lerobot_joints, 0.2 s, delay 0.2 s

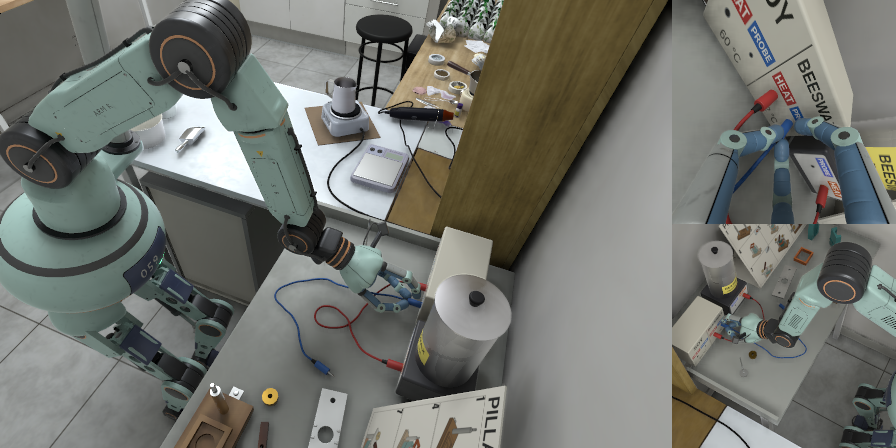R joints -4 42 115 8 -46 57, 618 19 51, 86 -4 -50, 21 -88 43, 14, tips 0 -9 145, 19 11 147, -13 4 145. Torso joints 253. Base. Camera 563 -449 745, -13 66 -74, 97 24 4
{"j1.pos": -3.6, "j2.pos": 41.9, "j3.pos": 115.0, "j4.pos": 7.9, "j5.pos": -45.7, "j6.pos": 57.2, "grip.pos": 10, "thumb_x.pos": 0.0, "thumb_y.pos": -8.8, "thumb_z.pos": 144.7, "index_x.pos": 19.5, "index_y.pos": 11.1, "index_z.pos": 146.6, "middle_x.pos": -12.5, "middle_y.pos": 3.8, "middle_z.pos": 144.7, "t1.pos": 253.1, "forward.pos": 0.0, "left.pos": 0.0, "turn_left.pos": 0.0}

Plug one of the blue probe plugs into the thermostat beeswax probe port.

{"j1.pos": -3.5, "j2.pos": 42.8, "j3.pos": 114.1, "j4.pos": 7.6, "j5.pos": -46.6, "j6.pos": 57.5, "grip.pos": 0, "thumb_x.pos": 0.0, "thumb_y.pos": -4.4, "thumb_z.pos": 143.1, "index_x.pos": 19.7, "index_y.pos": 11.3, "index_z.pos": 146.7, "middle_x.pos": -7.4, "middle_y.pos": 2.7, "middle_z.pos": 143.1, "t1.pos": 253.2, "forward.pos": 0.2, "left.pos": -0.1, "turn_left.pos": 0.0}
